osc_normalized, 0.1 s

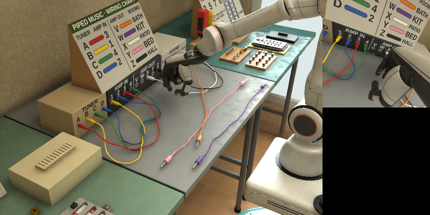R 567 -33 59, 7 15 -99, 96 -29 2, 7, tips 24 46 155, 25 88 157, 9 61 105, -14 57 93, -31 55 84. Base. Camera -89 1112 800, 45 -72 -52, -85 -53 0

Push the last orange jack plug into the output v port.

[-0.053, 0.128, -0.009, -0.002, 0.007, 0.144, 0.90, 0.000, 0.000, 0.000, 0.000, 0.000, 0.000, 0.000, 0.000, 0.000, 0.000, 0.000, 0.000, 0.000, 0.000, 0.000, 0.000, 0.000, 0.000]
